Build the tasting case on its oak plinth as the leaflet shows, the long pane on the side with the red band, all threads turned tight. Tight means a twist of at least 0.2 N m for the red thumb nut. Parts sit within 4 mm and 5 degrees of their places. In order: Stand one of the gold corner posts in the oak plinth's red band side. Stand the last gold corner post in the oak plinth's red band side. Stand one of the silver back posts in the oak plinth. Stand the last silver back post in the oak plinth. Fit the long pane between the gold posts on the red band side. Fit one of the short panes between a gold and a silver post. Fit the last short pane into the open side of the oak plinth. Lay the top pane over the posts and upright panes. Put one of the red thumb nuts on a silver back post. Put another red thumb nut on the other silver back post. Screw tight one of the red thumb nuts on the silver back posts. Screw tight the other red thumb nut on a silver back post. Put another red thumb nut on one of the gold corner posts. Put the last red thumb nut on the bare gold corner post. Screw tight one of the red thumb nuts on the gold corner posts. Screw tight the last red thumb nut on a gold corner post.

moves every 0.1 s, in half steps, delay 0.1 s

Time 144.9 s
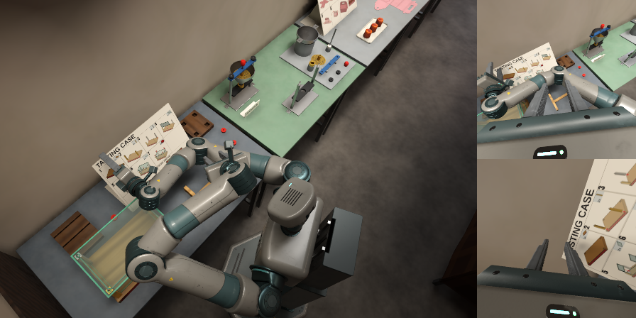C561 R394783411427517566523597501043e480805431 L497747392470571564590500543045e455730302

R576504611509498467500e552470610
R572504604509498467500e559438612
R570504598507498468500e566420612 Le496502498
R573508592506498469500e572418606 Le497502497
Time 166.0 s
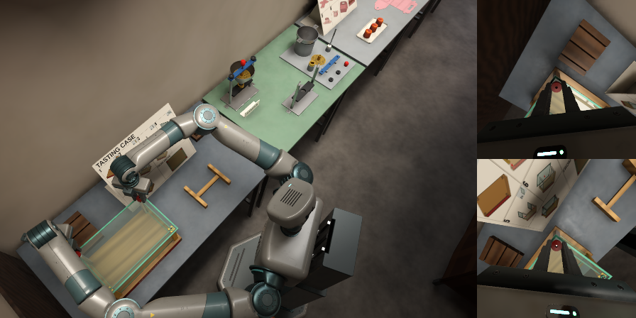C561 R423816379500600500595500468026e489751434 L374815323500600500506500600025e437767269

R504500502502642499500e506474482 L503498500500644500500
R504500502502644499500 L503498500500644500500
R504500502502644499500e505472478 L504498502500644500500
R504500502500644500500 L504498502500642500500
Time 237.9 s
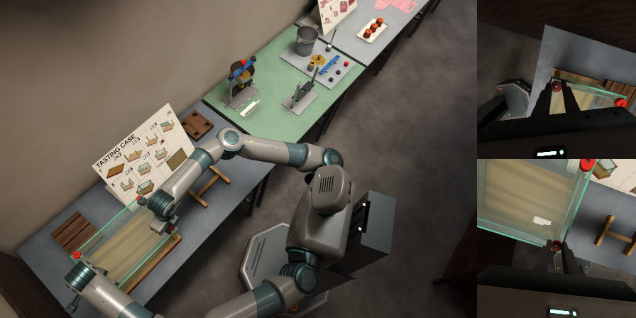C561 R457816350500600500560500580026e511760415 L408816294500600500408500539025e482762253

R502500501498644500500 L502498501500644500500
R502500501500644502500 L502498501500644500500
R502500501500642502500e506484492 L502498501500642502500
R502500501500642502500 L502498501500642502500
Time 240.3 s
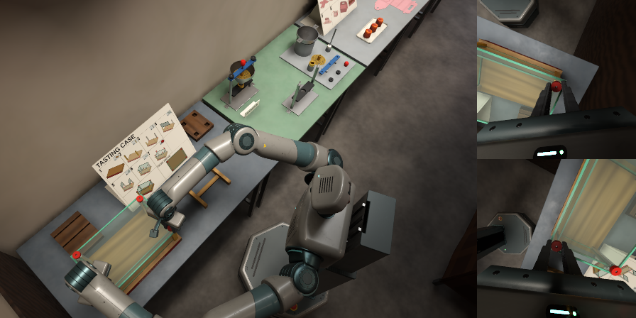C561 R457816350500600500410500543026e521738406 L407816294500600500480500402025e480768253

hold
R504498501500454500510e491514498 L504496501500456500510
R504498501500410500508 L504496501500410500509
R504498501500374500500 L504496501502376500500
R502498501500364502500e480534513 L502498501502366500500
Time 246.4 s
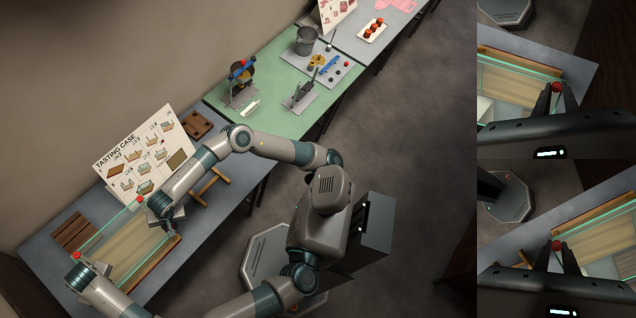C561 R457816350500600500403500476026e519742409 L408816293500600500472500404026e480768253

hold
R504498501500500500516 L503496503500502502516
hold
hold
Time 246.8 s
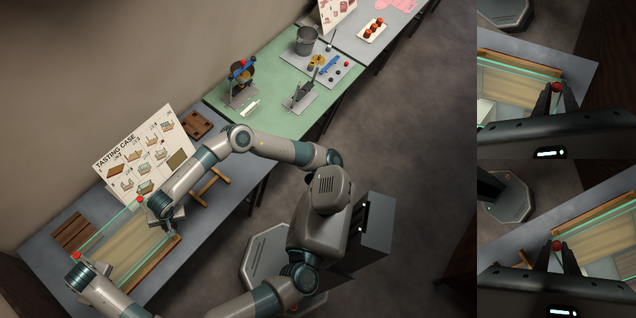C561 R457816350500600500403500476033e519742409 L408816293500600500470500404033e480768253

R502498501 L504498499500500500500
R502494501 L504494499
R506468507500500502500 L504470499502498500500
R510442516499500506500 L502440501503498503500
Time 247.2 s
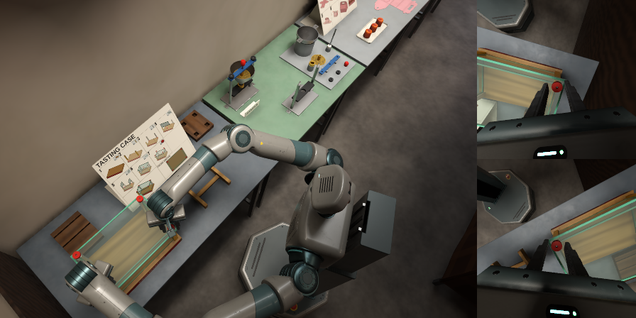C561 R457816350500600500403500476042e519742409 L408816294500600500470500405042e480768252

R523434544499500515500e533442550 L501420504512498514500
R539448575499500523500e551424593 L500414508521498526500
R552466603501500529500e569416625 L496416509529500536500
R559476615500500533500e580420637 L492416510535500541500
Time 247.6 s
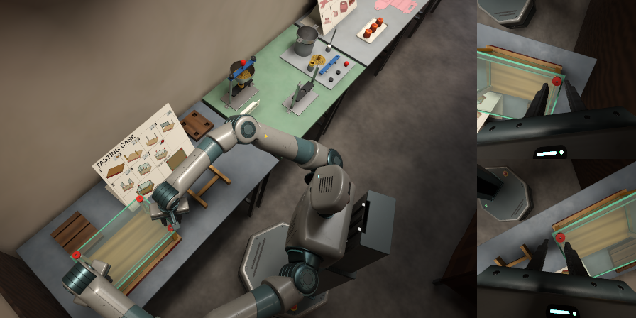C561 R459808355493600501403494476042e524733416 L407805294494600506471503404042e482764250

R562480621500500535500e591428637 L490418511536500545500
R562482623498500535500e599436630 L490418511537500544500
R564480622498500535500 L490422511535500543500
R565480624500500535500 L492430510532500538500
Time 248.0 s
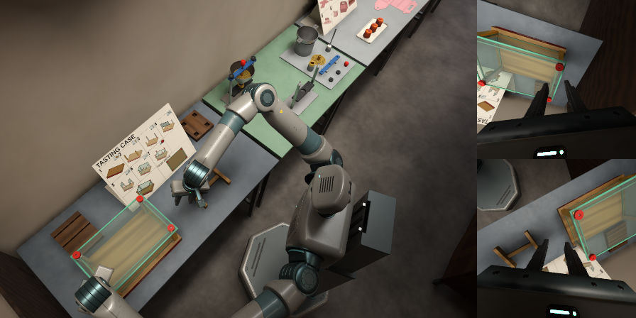C561 R469804375473596500407473476042e539719440 L405792295469592525468515406042e491766237

R564480622500500535500 L496444507526500531500
R563480623500500535500 L498458507520500522500
R562480621500500535500e620490607 L499474504512500514500
R561480617500500533500e617502603 L501486504506500507500
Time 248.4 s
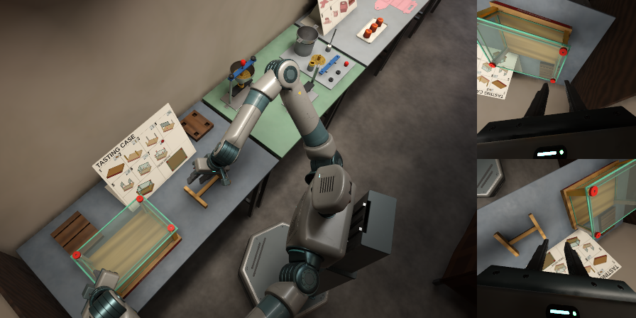C561 R479801396452588500415454476042e560712460 L404782297453579539465523409042e497769228

R552484596500500527500e593522595
R540488571501500520500e558540587
R525492543501500512500
R512496524
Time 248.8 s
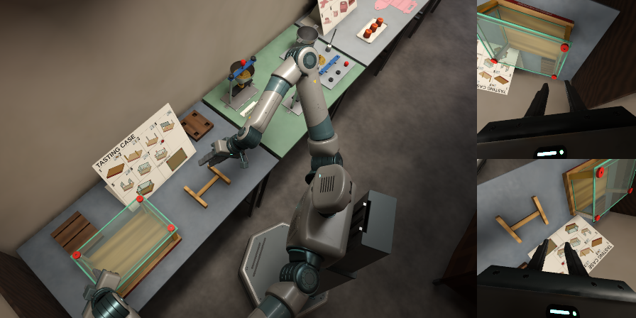C561 R488798413438578499424439476042e577715478 L404780297450577541464525410042e498770227

R507496511 L502498500
hold
hold
R502498501500500502500
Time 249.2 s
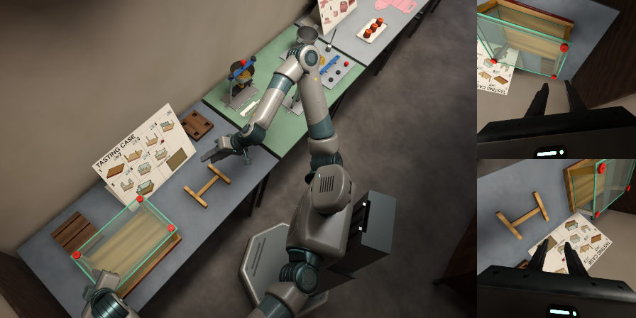C561 R489798416436577500426438476042e579718482 L403780297451577541464525410042e498770227

hold
R502500501
R502500501500500500500
hold
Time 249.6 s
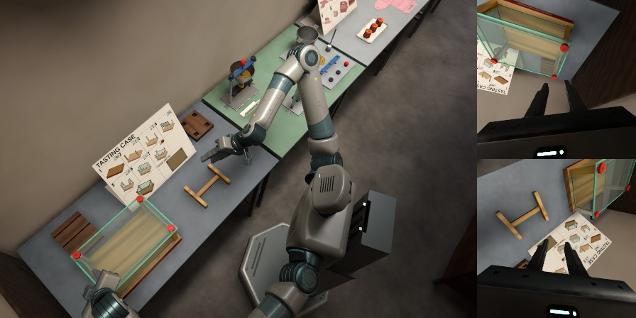C561 R489798416435576500426437476042e579718482 L404780297450577541464525410042e498770227

hold
hold
hold
hold
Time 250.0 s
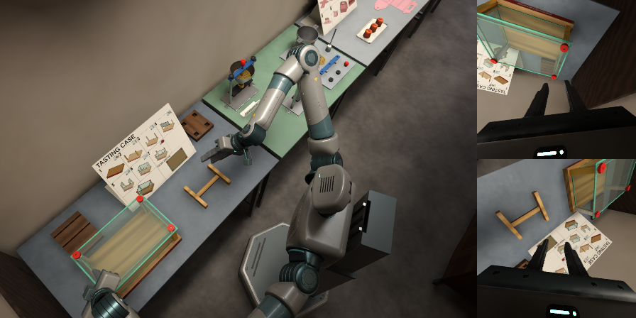C561 R489798416435576500426437476042e579718482 L404780297450577541464525410042e498770227

hold
hold
hold
hold
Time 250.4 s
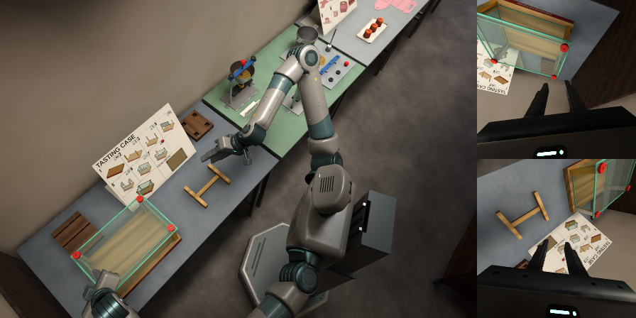C561 R489798416435576500426437476042e579718482 L404780297450577541464525410042e498770227

done
